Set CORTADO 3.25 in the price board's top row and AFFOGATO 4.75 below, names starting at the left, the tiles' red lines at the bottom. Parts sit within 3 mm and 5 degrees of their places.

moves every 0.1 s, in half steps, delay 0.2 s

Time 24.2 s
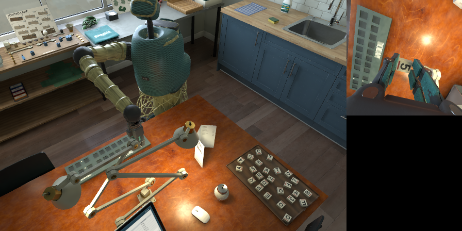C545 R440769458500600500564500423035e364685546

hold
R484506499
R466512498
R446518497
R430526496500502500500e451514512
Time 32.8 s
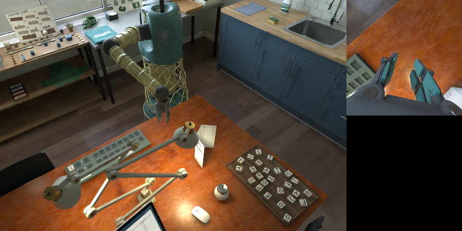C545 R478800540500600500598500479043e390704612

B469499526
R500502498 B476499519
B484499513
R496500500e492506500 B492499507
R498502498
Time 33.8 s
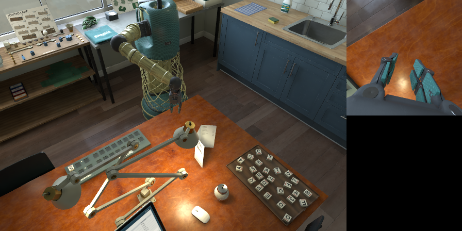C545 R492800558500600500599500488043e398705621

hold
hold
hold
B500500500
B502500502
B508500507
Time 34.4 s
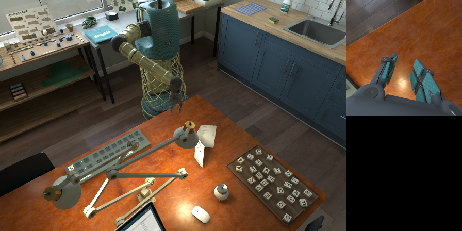C545 R493800557500600500599500488043e399705621

B515500514
B522501523
R504502500 B529501532
R506500500 B536502537
B542502542
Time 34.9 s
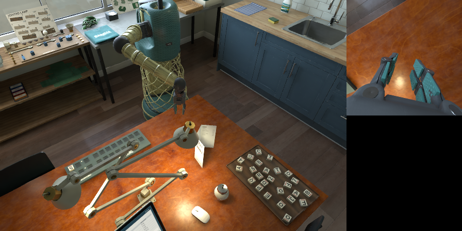C545 R506800552500600500600500492043e412705609

R504502500 B548503546
B553503551
B557503552
R502500500 B561504555
B563504558
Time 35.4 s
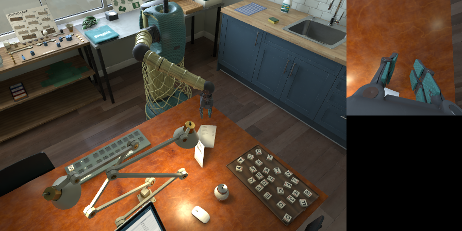C545 R556800541500600500600500509043e456705580

B564504557
B564504557
B564504556
B563504554
B560504552
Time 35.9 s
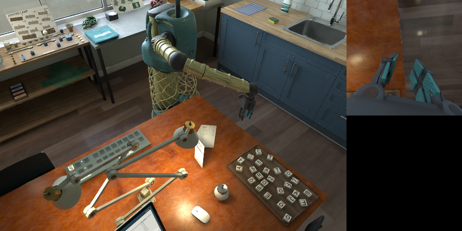C545 R624800539500600500595500531043e519705555

B557504549
B553503545
B548503540
B543503536
B536502530
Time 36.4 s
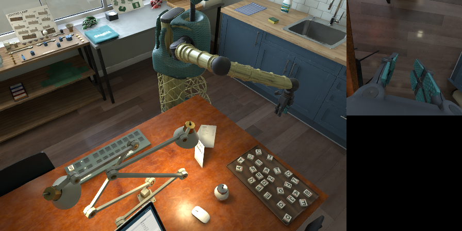C545 R685800549499600500587501549043e576705544

B529502524
R494494500 B523501519
R496496500 B516501511
R496498498 B508501507
hold
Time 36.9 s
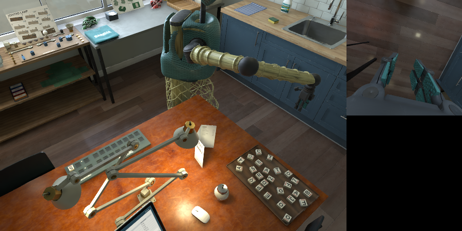C545 R715800559499600500582501558043e603705543

hold
hold
hold
hold
hold
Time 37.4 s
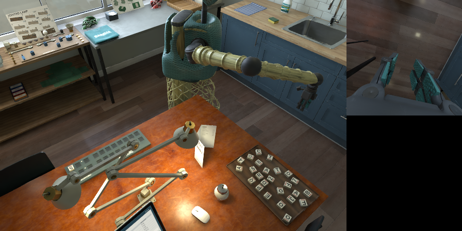C545 R717800559500600500581500558043e605705543

hold
hold
hold
R498500498 B500500500
R493500486
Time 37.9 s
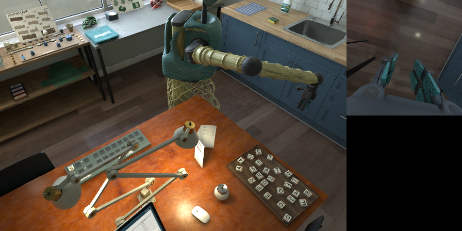C545 R717800560500600500581500558043e605705543

R486500469
R475500449
R467502432500502500500e459510470
R458500414e450514463
R451496399e446510463
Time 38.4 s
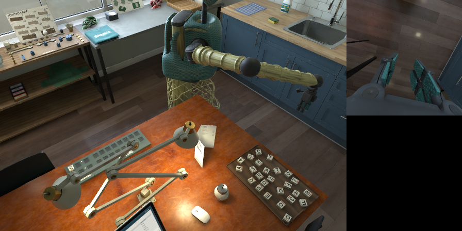C545 R713800551500600500581500558043e598706538

R449492393e444504467
R447492393500502500500e446506469
R447494393e449510471
R450496391e453516474
R450496391e457518476
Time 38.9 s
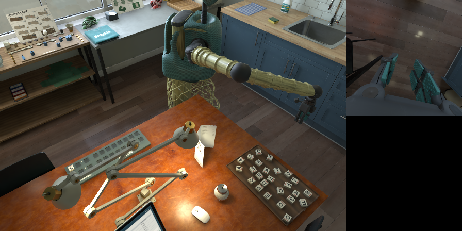C545 R699799522500600501582500557043e583708529

R449498393498502502500e461512482
R447500393e467514484
R447502393498502500500e469520482
R449504393e473518487
R449506393e481520489
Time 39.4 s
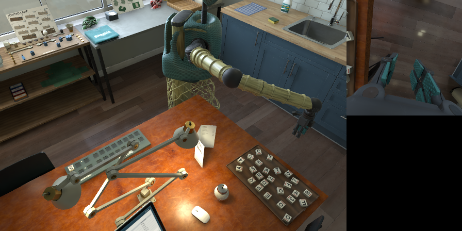C545 R685798492500600500583500556043e572713523

R449508395e491524489
R449512395498502500500e494526492
R449518393e502532494
R451524397e512536497
R458530414498502500500e518538499
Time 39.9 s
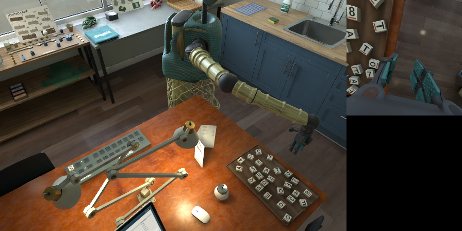C545 R671801462500600501583500555043e570721521

R469532432e520540501
R478532455
R485530471
R493524486
R500514496
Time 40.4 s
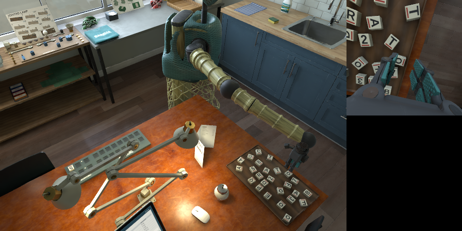C545 R661810442500600501584499554043e574731521

R502508502
hold
R500500502
hold
hold
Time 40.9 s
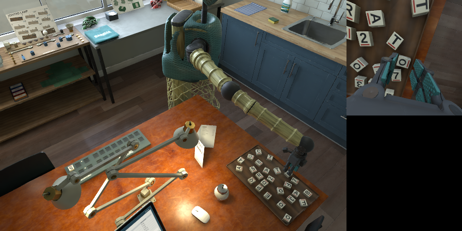C545 R661814440500600500584500554043e575732521

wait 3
R502496502
hold
R500496504
hold
hold
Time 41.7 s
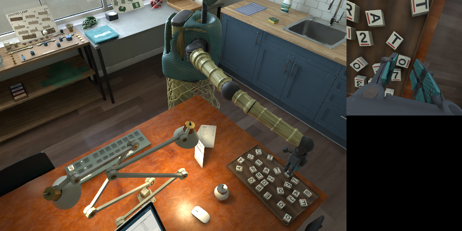C545 R661814440500600500584500554043e575732521

R500508498500502502500
R498518498
R498520500
R498518500
R500514502
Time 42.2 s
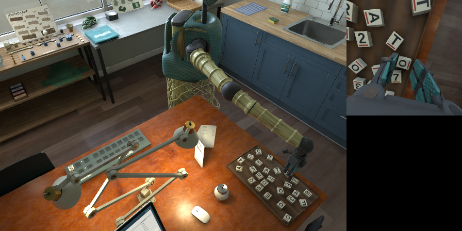C545 R660817440499600500585501553043e576734522

R502514502
R500510502
R500504502
R500500500
hold
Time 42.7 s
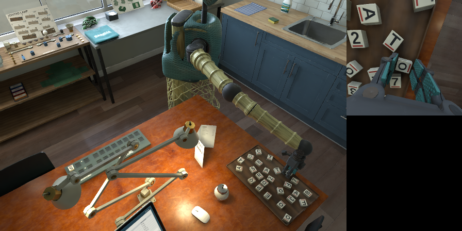C545 R660821440499600500585501553043e577736522

hold
hold
R498496502500500498479
hold
R500498502500500500500
hold
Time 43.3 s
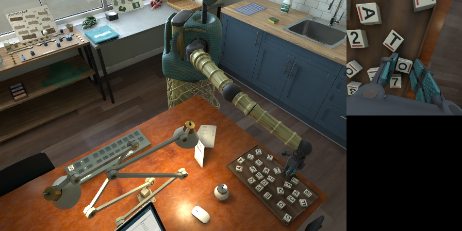C545 R660821440500600500585500553036e576736522

R502496502
R500488500
R498476502500498500500
R496462508500486500500
R493450516500470500500
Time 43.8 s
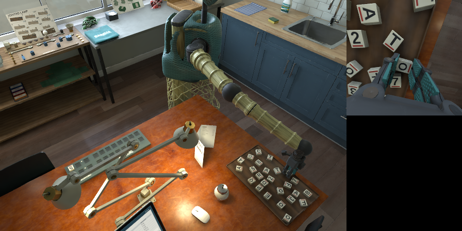C545 R661819440500600500584500554035e576734522

R486436533500454500500e441458483
R477428549502444500500
R469420562502440500500
R464416572502438502500
R464412576502436502500
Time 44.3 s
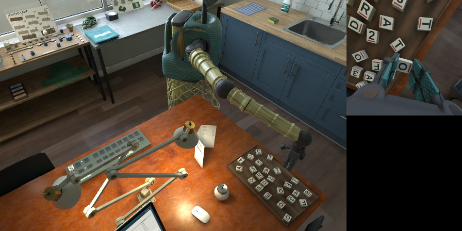C545 R656804448500600499558500582035e558721518

R466412576504438502500e416470496
R464414576504438502500e422482496
R464414576504438502500e428488498
R462414576504438502500
R462416578502438502500
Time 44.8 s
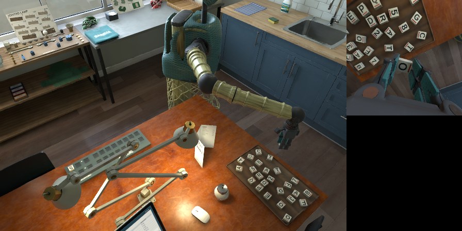C545 R646780469500600499501501600035e534713516

R464416580502438502500
R464418582504438502500
R462424586504436502500
R457434588502436502500e456510502
R462444580502438502500
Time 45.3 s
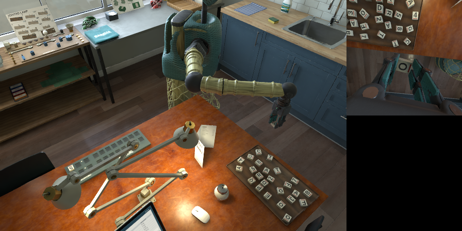C545 R636757490501600499444501583035e517711517

R469456566504440502500
R477464551504444502500
R484472537502452502500
R489480525502464502500
R493486516502478500500
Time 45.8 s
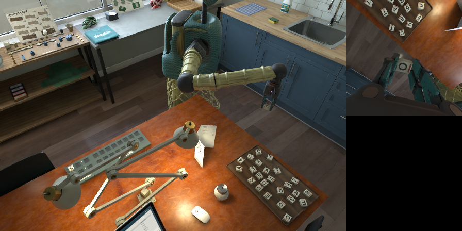C545 R627745508500600500408500540035e510713518

R498492508500490500500
R500496506
hold
R500498502
hold
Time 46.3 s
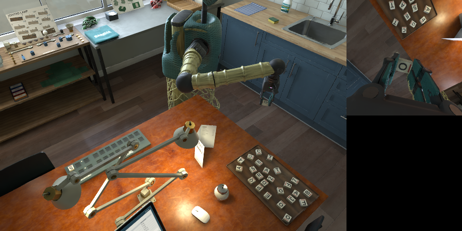C545 R625742511500600500404500526035e509713518

hold
hold
B500500496
B500500488
B500500479
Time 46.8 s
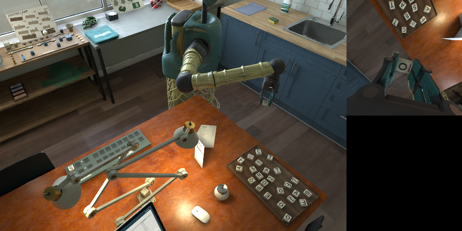C545 R625742511500600500404500527035e508713518

B500500471
R498498500 B500500463
R498498502 B500500456
R496498502 B500500449
B500500442
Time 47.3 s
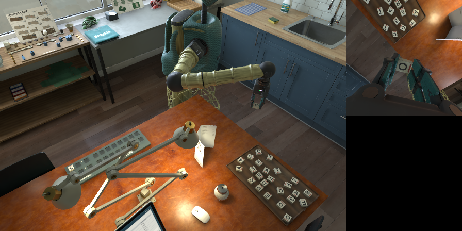C545 R604742503500600500407500537035e486713523

B500500436
B500500431
R500498502 B500500427
B500500424
B500500422
